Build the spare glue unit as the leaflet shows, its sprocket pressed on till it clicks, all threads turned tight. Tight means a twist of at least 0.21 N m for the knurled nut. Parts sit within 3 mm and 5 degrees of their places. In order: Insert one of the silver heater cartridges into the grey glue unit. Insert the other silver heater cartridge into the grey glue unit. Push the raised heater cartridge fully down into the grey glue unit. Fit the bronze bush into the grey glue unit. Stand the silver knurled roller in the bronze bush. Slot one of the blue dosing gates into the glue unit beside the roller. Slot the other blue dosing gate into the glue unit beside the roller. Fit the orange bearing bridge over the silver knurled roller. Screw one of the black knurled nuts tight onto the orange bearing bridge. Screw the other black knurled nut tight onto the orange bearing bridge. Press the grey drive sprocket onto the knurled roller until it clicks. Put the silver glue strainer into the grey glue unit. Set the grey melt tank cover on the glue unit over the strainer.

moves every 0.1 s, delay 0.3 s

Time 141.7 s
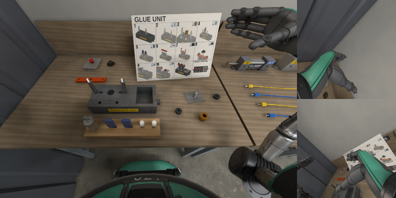C555 R557528321401514500499487599096t515488623i521606624m504606625r487607622l472604602e581596256 L429490350532518593595497468096t515512623i521394624m504394625r487393622l472396602e396551274 E498547

hold
Rm500498500
Ri498500500m500481499r500489501l500498501
Ri496500500m500456485r500458494l502476507
Ri495500500m502444462r502436467l506446496
Rm502457456r503447447l507438468
Ri498500500m502480467r502475452l504460454
Rm501495486
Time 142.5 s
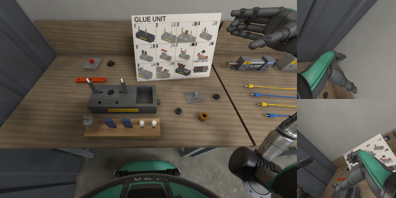C555 R557528321401514500499487599081t515488623i518606624m504563611r488565615l474579609e581596256 L429490350532518593595497468096t515512623i521394624m504394625r487393622l472396602e396551274 E498547

Rm500498493l501500485
Rm500500495r500500498l501500497
R500498499l501500498e503498497 L500497499
R500493499e510492491 L500492498e510501505
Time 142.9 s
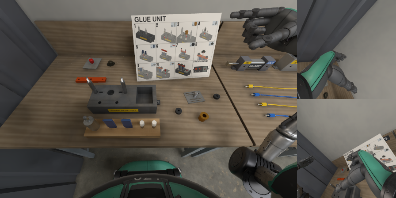C555 R557528321401514500499487599071t515488623i516605624m506543578r490540567l478539564e581596256 L429490350532518593595497468096t515512623i521394624m504394625r487393622l472396602e396551274 E498547

R500487499r500500499l500500498e514485487 L500486498e516499507
R501482499501500500500l500500498e514479486 L501482498e516494504
R501477498e513475487 L501477498501500500500e516488503
R500473499e514472490 L500473499e518485504
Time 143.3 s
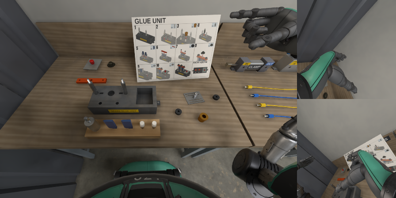C555 R556528322401514500498487599072t515488623i516605624m506543574r490540567l479539562e585596254 L429489351532518593595497468096t515512623i521394624m504394625r487393622l472396602e400553277 E498547

R500475500e512473491 L499475500e516483503
R500479500e508475491 L500479501e512484500
R500481500e505477492 L500481501e510484499
R500480500e505477493 L500480500e510484499
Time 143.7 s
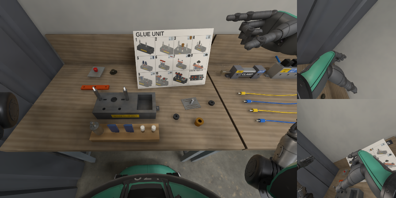C553 R556527325401514500498486599072t515488623i516605624m506543574r490540566l478539560e590596254 L429488354532517593595497468096t515512623i521394624m504394625r487393622l472396602e405558282 E498547

R500479500e505476494 L500480500e510483500
R500481500e505477493 L500481500e509484499
R500481500e505477494 L500481500e510484499
R500481501e504477494 L500482501e509484499
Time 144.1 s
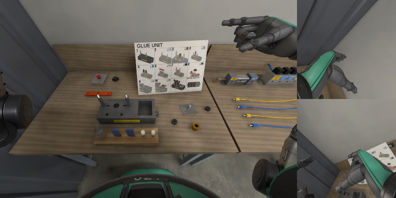C551 R556528328401513500498486599072t515488623i516605624m506543574r490540566l478539560e593595255 L429489358532517593595497468096t515512623i521394624m504394625r487393622l472396602e410560285 E498547

R500481501e504477494 L500481501e509483499
R500481500e504477494 L499481500e510483500
R500481500e504477494 L500481500e510483500
R500481500e504477494 L500481501499500500500e511483500
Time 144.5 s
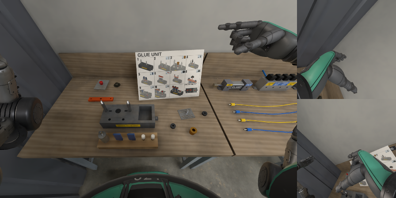C549 R556529331401513500498486599072t515488623i516605624m506543574r490540566l478539560e595593255 L429491361532517593595497468096t515512623i521394624m504394625r487393622l472396602e415562288 E498547

R500480500e505476494 L500480501e513482501
R500480501e506475494 L500480500e514483501
R500481501499500500500e506475494 L500481500e515484501
R500484500e504477492 L500485501e515487499
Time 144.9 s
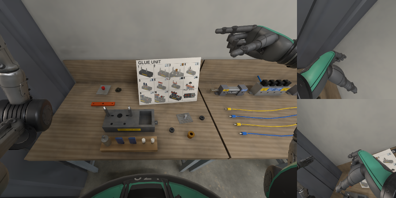C548 R556530333401513500498486599072t515488623i516605624m506543574r490540566l478539560e597594255 L428492363532518593595497468096t515512623i521394624m504394625r487393622l472396602e418565290 E498547

R500489500e503482491 L500490501e515492499
R500495500e504489493 L500495500e516497501
Re504497497 Le511501502
hold
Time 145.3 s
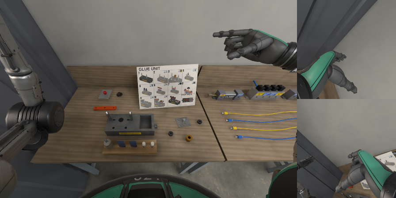C548 R556532335401513500498487599072t515488623i516605624m506543574r490540566l478539560e599593253 L428494364532518593595497468096t515512623i521394624m504394625r487393622l472396602e424567292 E498547

hold
hold
hold
B499503497
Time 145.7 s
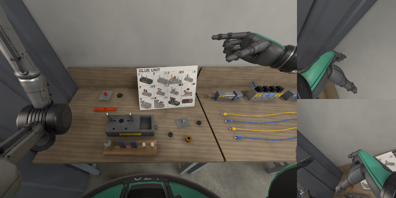C547 R556533335401513500498487599072t515488623i516605624m506543574r490540566l478539560e600592251 L428495364532518593595497468096t515512623i521394624m504394625r487393622l472396602e429568292 E498547

B498510489
B496520479
B495529470
B494537463
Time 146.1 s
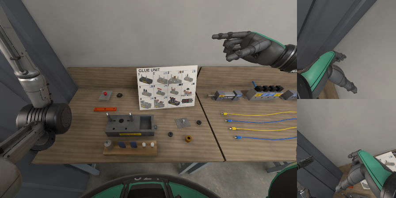C548 R556533335401513500498487599072t515488623i516605624m506543574r490540566l478539560e599591251 L428494364532518593595497468096t515512623i521394624m504394625r487393622l472396602e428568292 E498547

B493542457
B492546452
B492548450
B492548450
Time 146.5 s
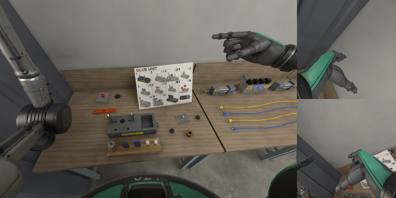C547 R556533335401513500498487599072t515488623i516605624m506543574r490540566l478539560e602591254 L428494364532518593595497468096t515512623i521394624m504394625r487393622l472396602e430568292 E498547

B493545452
B493541457
B494535463
B495528471
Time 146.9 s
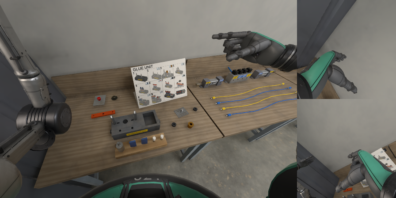C547 R556532335401514500498487599072t515488623i516605624m506543574r490540566l478539560e601591252 L428494364532518593595497468096t515512623i521394624m504394625r487393622l472396602e429568292 E498547

B497519480
B498510490
hold
hold
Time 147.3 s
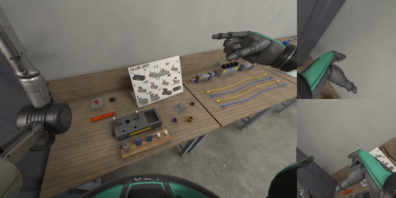C547 R556532335401514500498487599072t515488623i516605624m506543574r490540566l478539560e602591252 L428494364532518593595497468096t515512623i521394624m504394625r487393622l472396602e430568292 E498547

hold
hold
hold
hold
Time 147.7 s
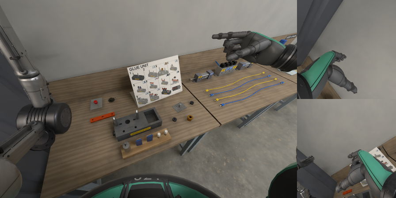C548 R556533335401513500498487599072t515488623i516605624m506543574r490540566l478539560e600591252 L428494364532518593595497468096t515512623i521394624m504394625r487393622l472396602e428568292 E498547

hold
hold
hold
R500499500500500501500
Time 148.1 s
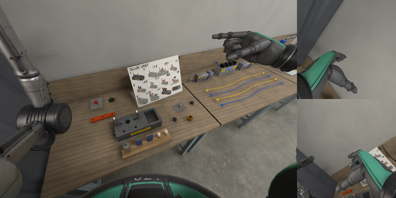C547 R556532335401514500498487599072t515488623i516605624m506543574r490540566l478539560e601591252 L428494364532518593595497468096t515512623i521394624m504394625r487393622l472396602e429568292 E498547

R496497500498498505500
R491494499496496511500e496503500
R487490500493494519500e495504499
R485486501489491527500e492506499
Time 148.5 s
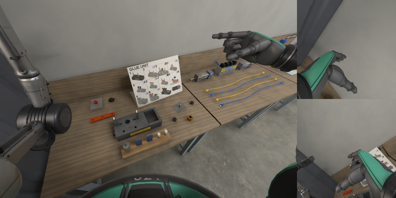C548 R556532335401512500498487599072t515488623i516605624m506543574r490540566l478539560e600591252 L428494364532518593595497468096t515512623i521394624m504394625r487393622l472396602e429568292 E498547

R486483502485488534500e488508499
R489481505481485541500e485509499
R493483510475483547500e482511498
R498488517470480551500e480512498
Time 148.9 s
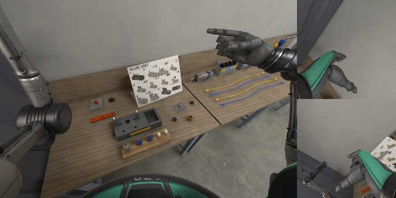C547 R550526334403479489489499599072t515488623i516605624m506543574r490540566l478539560e598593252 L428494364532518593595497468096t515512623i521394624m504394625r487393622l472396602e429568292 E498547

R502498526465477555500e478511497
R503513535459474558500e477511496
R498531543455471559500e475511496
R488551547452469560500e474511496
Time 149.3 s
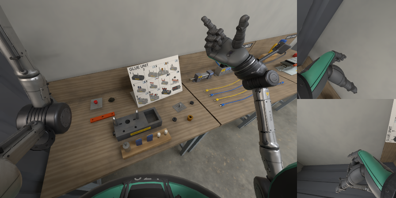C547 R550517340446417490454519587072t515488623i516605624m506543574r490540566l478539560e591598251 L428494364532518593595497468096t515512623i521394624m504394625r487393622l472396602e429568292 E498547

R474566545449468559500e476508495
R465575536448469555500
R469574522450473548500
R478569508452478541500
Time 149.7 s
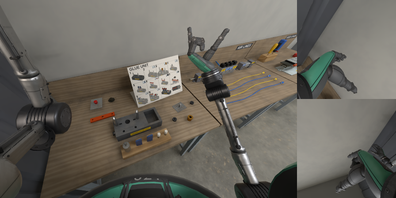C548 R549533362520416550410503543072t515488623i516605624m506543574r490540566l478539560e580602249 L428494364532518593595497468096t515512623i521394624m504394625r487393622l472396602e429568292 E498547

R482564495454482536500e516497490
R479560484456484532500e515497489
R475553476459485527500e514496491
R473545471462487523500e513496493
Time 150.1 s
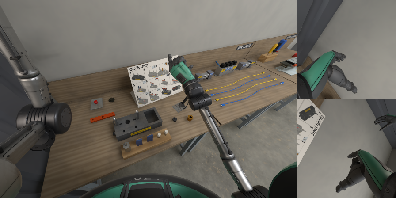C547 R537568371525494597410461520072t515488623i516605624m506543574r490540566l478539560e577604246 L428494364532518593595497468096t515512623i521394624m504394625r487393622l472396602e429568292 E498547

R475537469466489519500
R479529469471491514500
R484521473478493510500
R489514480484495507500
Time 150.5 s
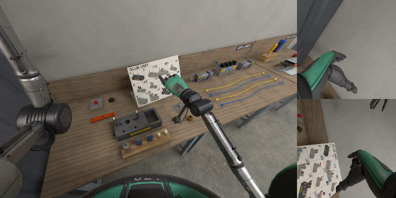C547 R525593360495555583423445532072t515488623i516605624m506543574r490540566l478539560e583602242 L428494364532518593595497468096t515512623i521394624m504394625r487393622l472396602e429568292 E498547

R493508488490497505500
hold
hold
hold
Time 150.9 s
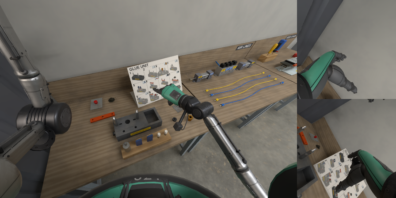C547 R518602348479576562427446542072t515488623i516605624m506543574r490540566l478539560e586602240 L428494364532518593595497468096t515512623i521394624m504394625r487393622l472396602e429568292 E498547

hold
R502503496497500499500t500502501i500498501
R503508491493500497500t500507501i499493501
R505513487490500496500t500512501i499489501
R506516484488500496500t500514501i500488501
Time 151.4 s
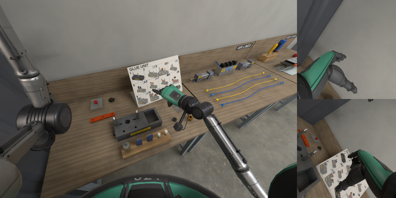C547 R518603347478577560427446543072t515488623i516605624m506543574r490540566l478539560e586601239 L428494364532518593595497468096t515512623i521394624m504394625r487393622l472396602e429568292 E498547

R506519481486499495500i500487500
R507521480484500495500i500487500
R507521479483500495500t500503498i500488500
R507521480484500494500t500507499i500488500
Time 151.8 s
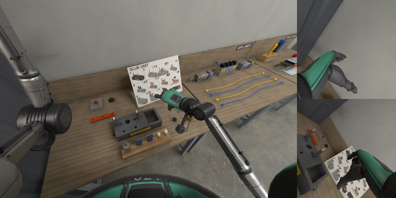C547 R520608342482585549425456549056t515498625i515594625m506543574r490540566l478539560e587601238 L428494364532518593595497468096t515512623i521394624m504394625r487393622l472396602e429568292 E498547

R507521480484500494500t500511500i500489500
R507521480484500495500t500511500i500495500
R506520482485500495500t500511500i500496500
R505517484487500495500t500501500i500499500
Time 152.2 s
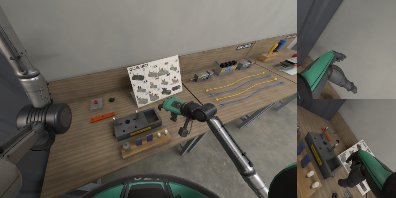C547 R523618332490596528422475557040t515506624i515579625m506543574r490540566l478539560e589600238 L428494364532518593595497468096t515512623i521394624m504394625r487393622l472396602e429568292 E498547

R504513488490500497500t501510498i502485497m500500499r500501499l501500498
R503509492493499498500t500501500i500498500m500500501r500501500l501500499
R502504496t499504500m500500501
Rt501515497i501490497m500500499r500500499l500500499
